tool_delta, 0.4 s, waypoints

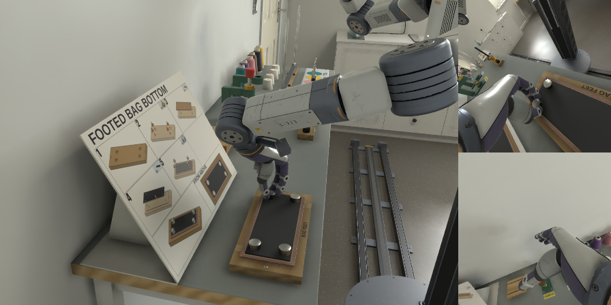R 119 56 1392, -53 57 -62, -71 11 70, 96, tips 15 -12 123, 21 106 124, 4 106 125, -13 107 122, -28 104 102. L 100 474 788, -1 100 1, -70 0 -72, 14, tips 16 -33 124, 25 -61 125, 6 -63 125, -10 -43 56, -22 -42 51. Base. Camera 515, 1 43 90, 100 -2 0

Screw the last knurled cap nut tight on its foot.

R500500500500500500500 L498500499500501608486t497491498i498505499m500505498r500500500l500500500 B500500500
